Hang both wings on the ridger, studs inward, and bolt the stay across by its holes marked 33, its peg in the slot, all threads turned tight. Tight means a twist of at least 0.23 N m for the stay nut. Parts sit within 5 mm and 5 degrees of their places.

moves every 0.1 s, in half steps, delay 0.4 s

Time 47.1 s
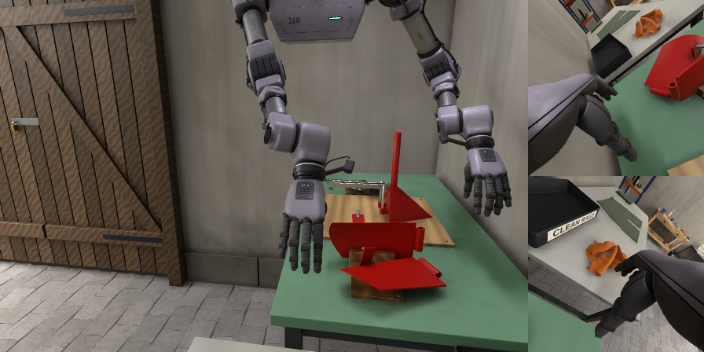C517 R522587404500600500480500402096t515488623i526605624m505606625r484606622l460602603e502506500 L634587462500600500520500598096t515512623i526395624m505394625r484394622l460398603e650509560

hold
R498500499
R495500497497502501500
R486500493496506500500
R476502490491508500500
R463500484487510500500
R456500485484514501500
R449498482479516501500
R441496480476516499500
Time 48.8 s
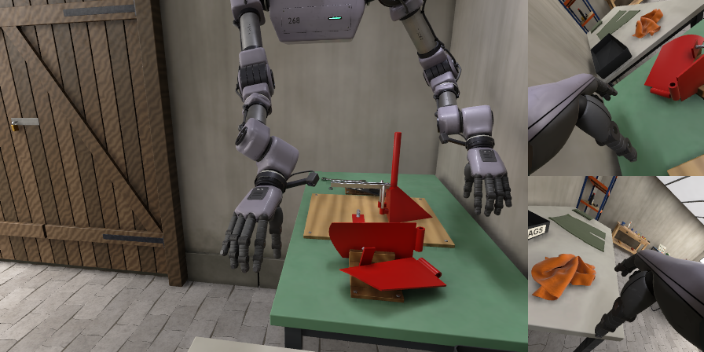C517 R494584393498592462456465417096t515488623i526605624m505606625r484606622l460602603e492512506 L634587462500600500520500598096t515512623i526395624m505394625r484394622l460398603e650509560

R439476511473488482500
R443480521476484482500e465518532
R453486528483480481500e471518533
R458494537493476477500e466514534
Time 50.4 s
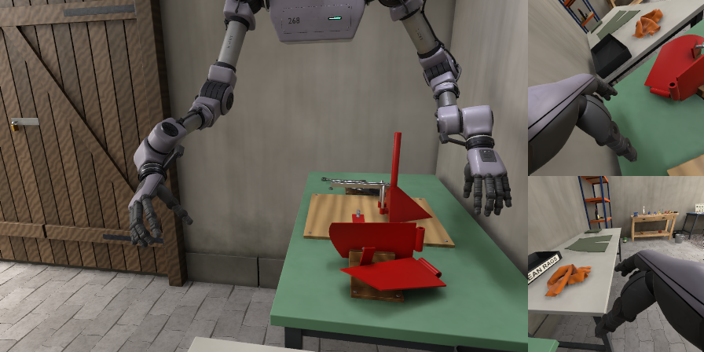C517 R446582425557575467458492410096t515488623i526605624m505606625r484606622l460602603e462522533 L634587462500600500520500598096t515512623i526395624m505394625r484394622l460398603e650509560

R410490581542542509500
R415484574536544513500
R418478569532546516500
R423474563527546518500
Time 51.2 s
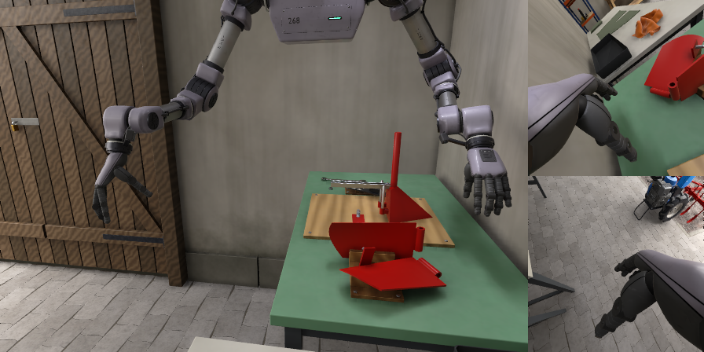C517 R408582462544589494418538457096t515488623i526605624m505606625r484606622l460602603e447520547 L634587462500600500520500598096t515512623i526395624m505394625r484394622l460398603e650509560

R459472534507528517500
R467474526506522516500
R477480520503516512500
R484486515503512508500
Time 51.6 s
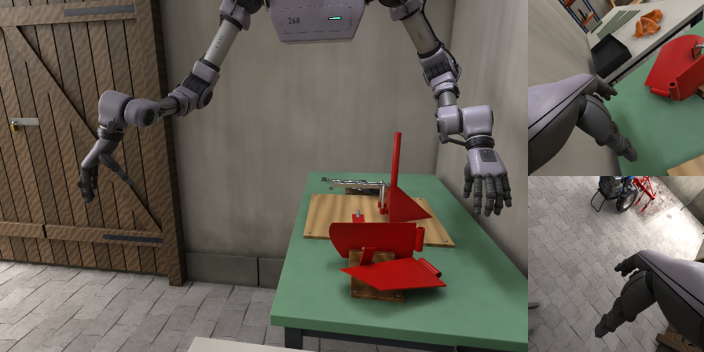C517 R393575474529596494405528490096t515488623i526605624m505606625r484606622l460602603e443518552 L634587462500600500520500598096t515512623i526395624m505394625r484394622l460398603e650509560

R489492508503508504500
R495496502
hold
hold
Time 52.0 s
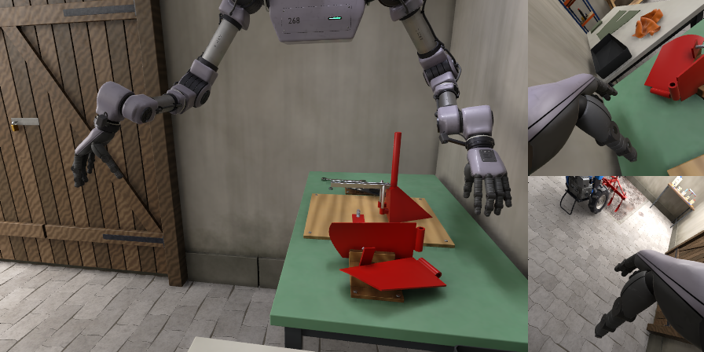C517 R385569480516598494402517508096t515488623i526605624m505606625r484606622l460602603e441517554 L634587462500600500520500598096t515512623i526395624m505394625r484394622l460398603e650509560

hold
Rt500501500i500499500m500499500r500499500l500499501 L494492495
Rt500504501i500496501m500495500r500495500l501497502 L487482489
Rt500508501i499493501m500492500r501492500l501495503 L476468480
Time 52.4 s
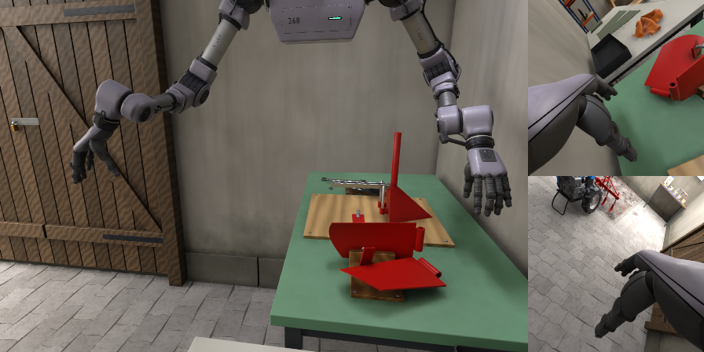C517 R384568481514599495402515512096t515488623i526605624m505606625r484606622l460602603e440517554 L634587462500600500520500598096t515512623i526395624m505394625r484394622l460398603e650509560

Rt500510501i499491501m500490500r501490500l502493503 L464452469
Rt500510500i499490500m500490500r501490500l502492504 L454440462
Rt500510500i499490500m500489500r501490500l501493503 L448432457
Rt500510500i499490500m500489500r501490500l501493502 L444426455
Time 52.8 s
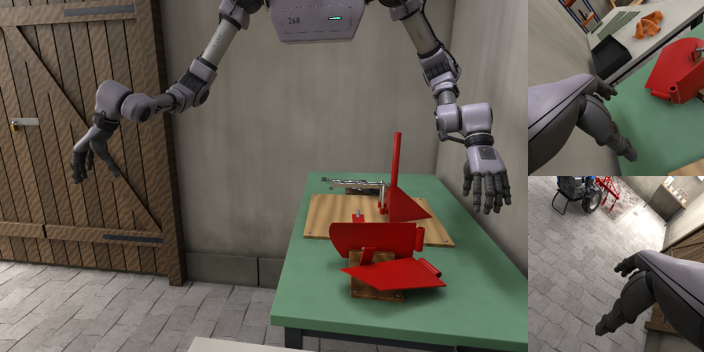C517 R384568481514599495402515512094t515492624i525601625m505601625r484601622l461599605e441517554 L631584460500600500520500598096t515512623i526395624m505394625r484394622l460398603e650510559

Rt500511500i499490500m500489500r501490500l502492501 L444426455
Rt500511500i499490500m500490500r501490500l502491500 L445426453
Rt500511500i499490500m500490500r501489500l502491500 L443426452
Rt500510500i500495500m500495500r500495500l502491500 L445426453
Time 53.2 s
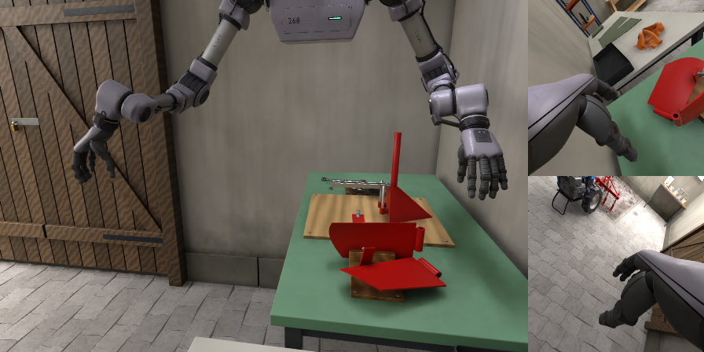C517 R384568481514599495402515512070t515504624i524589626m505589625r485589622l463590609e441517554 L621571452500600500520500598096t515512623i526395624m505394625r484394622l460398603e646513555

Rt500502500i500495500m500495500r500495500l501495500 L444428455
Rt500502500i500496500m500496500r500496500l501496500 L444428455
Rt500502499i500496499m500499499 L445426453
Rt501513497i499493498m500497499 L451434459
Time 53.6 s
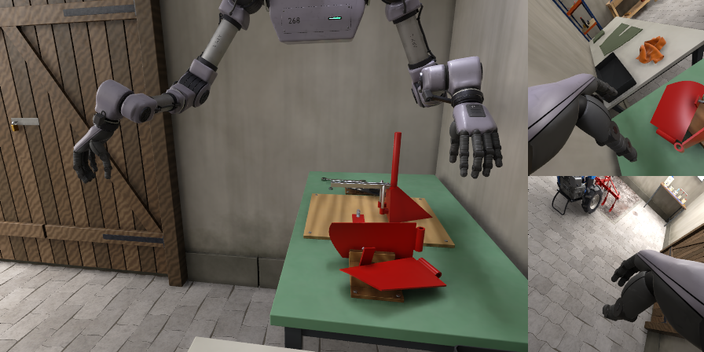C517 R384568481514599495402515512043t515518624i523576626m505576625r487576622l465578609e441517554 L609555442500600500520500598096t515512623i526395624m505394625r484394622l460398603e635522545

Rt500501500i500499500m500499500 L460446467
Rt500503500i500498500 L471462477
Rt499495502i500503501 L483476485
L492490494
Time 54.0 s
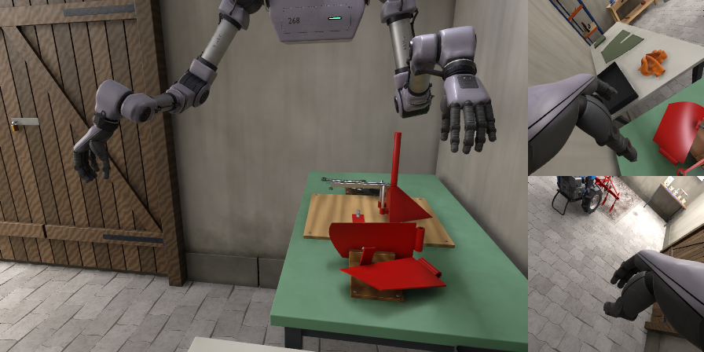C517 R384568481514599495402515512035t515522624i523571625m505572625r487572622l467573609e441517554 L597539432500600500520500598096t515512623i526395624m505394625r484394622l460398603e615529528

hold
Rt500499500
hold
hold
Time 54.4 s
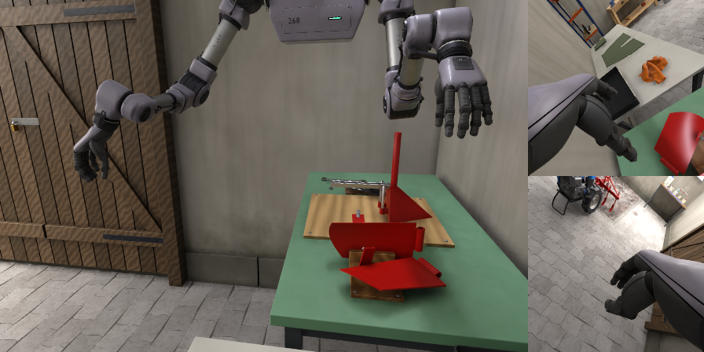C517 R384568481514599495402515512032t515524624i523570625m505571625r487571622l467573609e441517554 L592531427500600500520500598096t515512623i526395624m505394625r484394622l460398603e602529517

B499500503
B497499508
B494497515
B491496521
B489496527
B487495533
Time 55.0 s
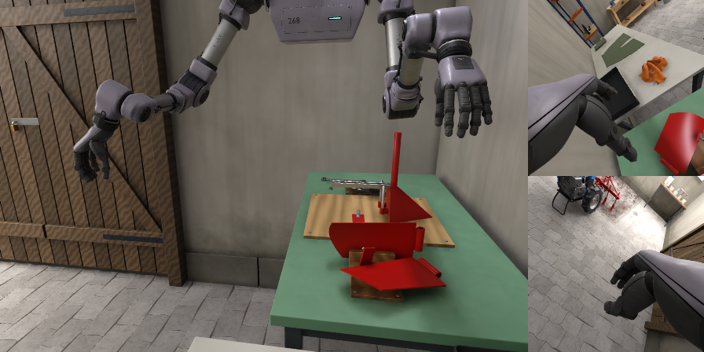C517 R384568480514599495402515511034t515522625i523571626m505571625r487571622l467573609e441517554 L592531428500600500520500598096t515512623i526395624m505394625r484394622l460398603e602529518

B486493538
B484492544
B481492549
B479491553
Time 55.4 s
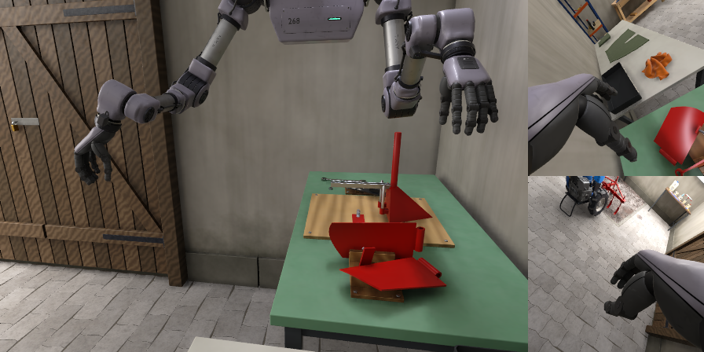C517 R388568475515599496401515506034t515522625i523571626m505571625r487571622l467573609e440517551 L599532434500600500514500599096t515512623i526395624m505394625r484394622l460398603e603529524

B478490559
B477489562
B474488567
B473487570
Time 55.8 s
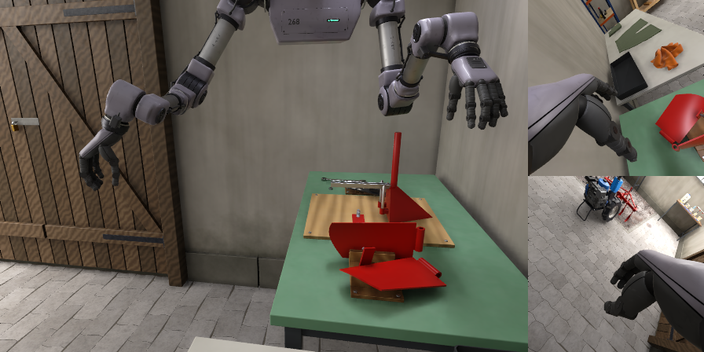C517 R400568461515599498402515491034t515522625i523571626m505571625r487571622l467573609e440517543 L615531453500600500499500600096t515512623i526395624m505394625r484394622l460398603e606529545

B472487573
B472486576
B470486579
B474482582
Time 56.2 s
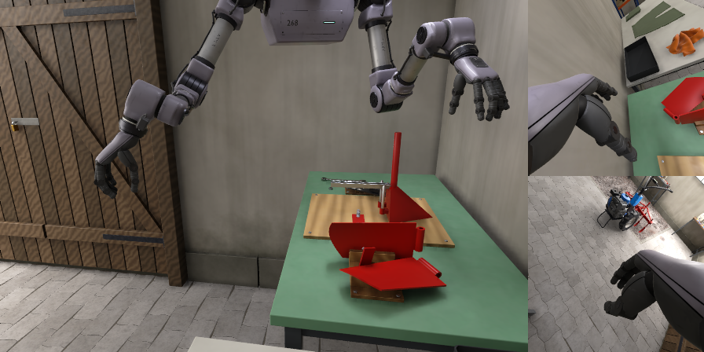C517 R416568448515599501405515474034t515522625i523571626m505571625r487571622l467573609e442517537 L629531476500600500482500598096t515512623i526395624m505394625r484394622l460398603e605529563

B480477581
B481474584
B479475583
B476477583
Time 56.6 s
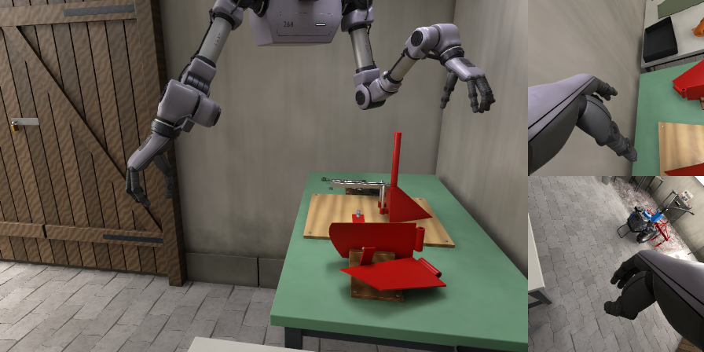C517 R441568434515599504413515453034t515522625i523571626m505571625r487571622l467573609e445517527 L642531511500600500459500591096t515512623i526395624m505394625r484394622l460398603e598529590

R499500502498500499500 B474478584
B472480584
B471482582
B470484581
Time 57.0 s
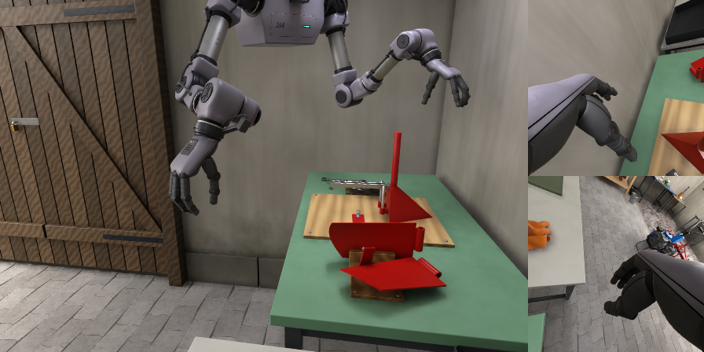C517 R470568421513599508428515432034t515522625i523571626m505571625r487571622l467573609e451517512 L645531546500600500438500578096t515512623i526395624m505394625r484394622l460398603e582529612

B470485580
R500500500 B471486577
B472487574
B473488570
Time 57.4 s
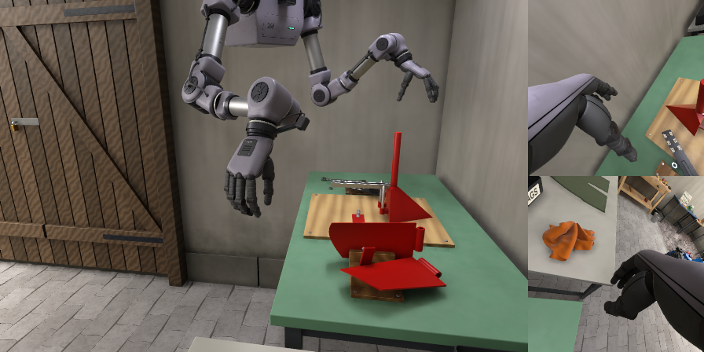C517 R504568419511599511450515415034t515522625i523571626m505571625r487571622l467573609e461517500 L636531589500600500418500557096t515512623i526395624m505394625r484394622l460398603e555529636

B474488568
B476489563
B478489559
B480490554
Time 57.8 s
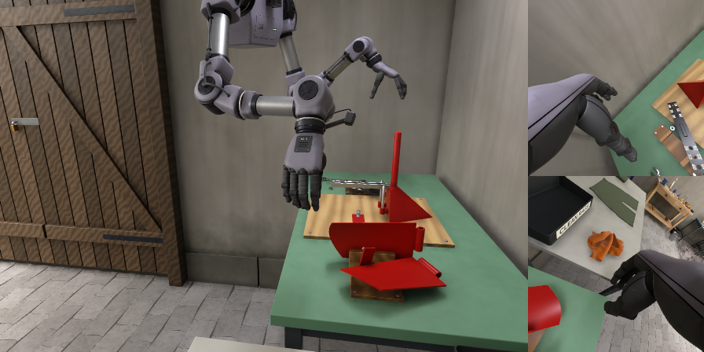C517 R528568426508599513468515406034t515522625i523571626m505571625r487571622l467573609e468517497 L623531619500600500408500540096t515512623i526395624m505394625r484394622l460398603e537529647

B481491550
B482493545
B485494538
B487494533
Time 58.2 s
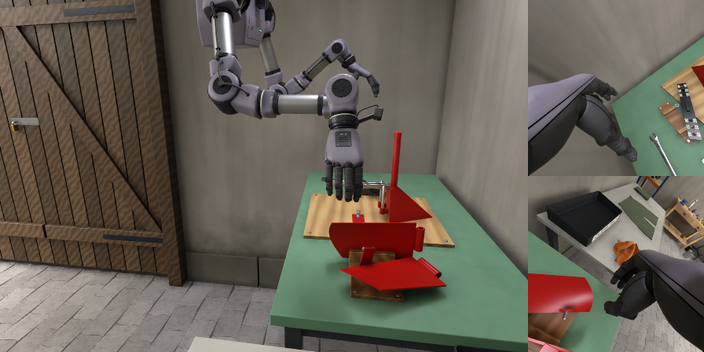C517 R549568437506599514488515402034t515522625i523571626m505571625r487571622l467573609e477517495 L604531645500600500402500521096t515512623i526395624m505394625r484394622l460398603e515529656

B490495528
B492497522
B494498516
B496498510
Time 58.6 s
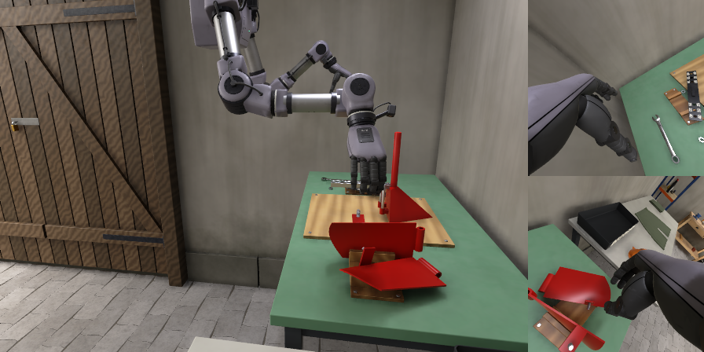C517 R563568448504599515501515401034t515522625i523571626m505571625r487571622l467573609e483517494 L588532661500600500400500507096t515512623i526395624m505394625r484394622l460398603e498529659

hold
hold
hold
hold
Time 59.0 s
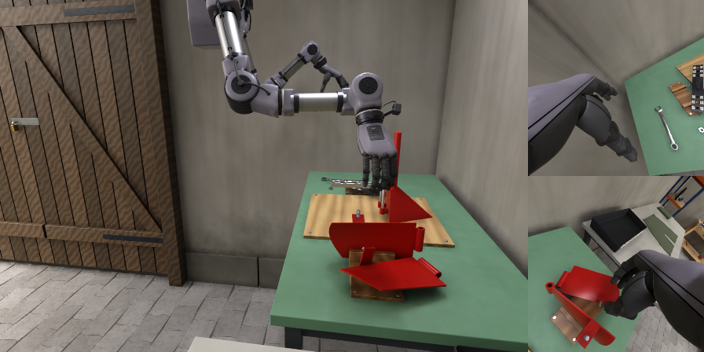C517 R569568453503599515508515401034t515522625i523571626m505571625r487571622l467573609e486517494 L580531668500600500400500500096t515512623i526395624m505394625r484394622l460398603e490529659

hold
R501508503
R501518507
R505534513
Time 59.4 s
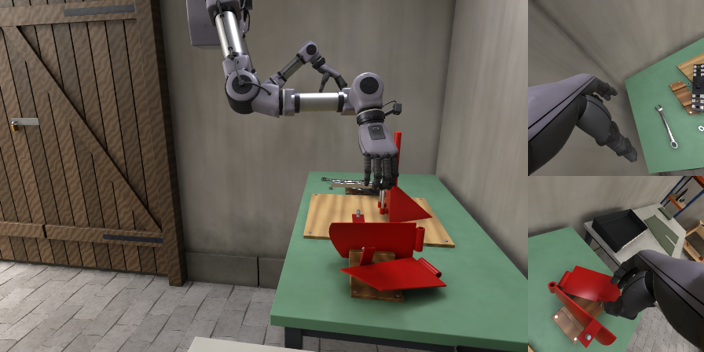C517 R570568454503599515509515401034t515522625i523571626m505571625r487571622l467573609e486517494 L579532668500600500400500499096t515512623i526395624m505394625r484394622l460398603e489529659

R507550519
R507566526
R508576529
R509570527498498499500
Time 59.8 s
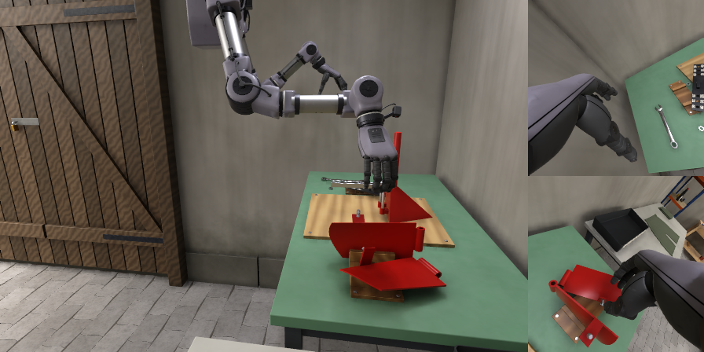C517 R570571455503599515509515401034t515522625i523571626m505571625r487571622l467573609e487517495 L579532668500600500400500499096t515512623i526395624m505394625r484394622l460398603e489529659

R507556523
R504538515
R503524508
hold
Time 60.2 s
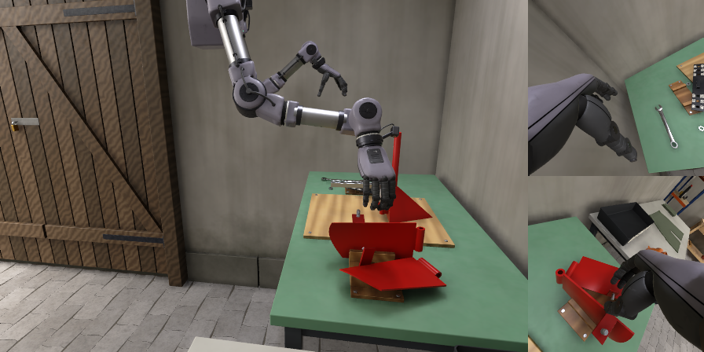C517 R572586460503599515509515402034t515522625i523571626m505571625r487571622l467573609e491521503 L579531668500600500400500499096t515512623i526395624m505394625r484394622l460398603e489529659

R500502500
hold
hold
hold
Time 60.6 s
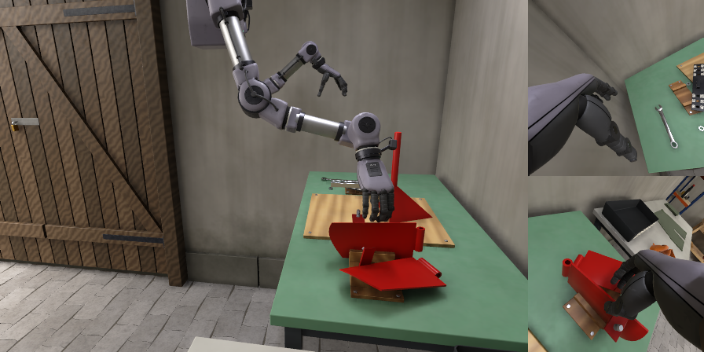C517 R573593463503599515510514402034t515522625i523571626m505571625r487571622l467573609e494523509 L579531668500600500400500499096t515512623i526395624m505394625r484394622l460398603e489529659

R499504502t500503500i500497500m500499500r500498500l500498500
R499512502501500498500t500506500i499494500m500496500r500495500l501495500
R500524504t500506500m500496500r500495500
R499530506t500505500i499494500m500496501r500495500l501495500
R501532507498500499500t500505500i499494500m500496501r500495500l501495500
R502534505t500505500i499494500m500495500r500495500l501495500
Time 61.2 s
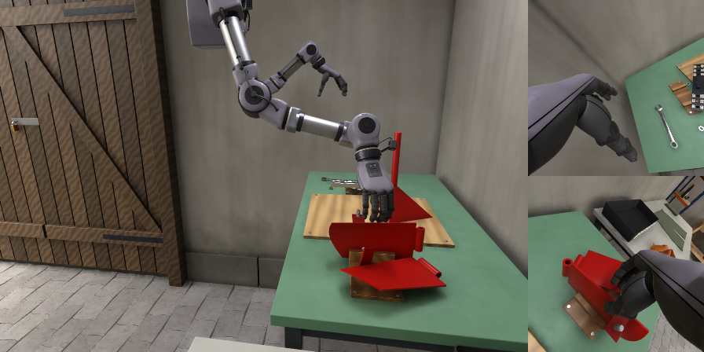C517 R573594463503599514510514401033t515523625i523570626m505571625r487571622l467572609e494523509 L579531668500600500400500499096t515512623i526395624m505394625r484394622l460398603e489529659

R502532505t500505500i499494500m500494500r500495500l501495500
R503526504t500505500i500500499m500494500r500495500l501495500
R501520503t500505500m500494500r500494500l501495500
R501514503t500505500i500502500m500494500r500494500l501495500
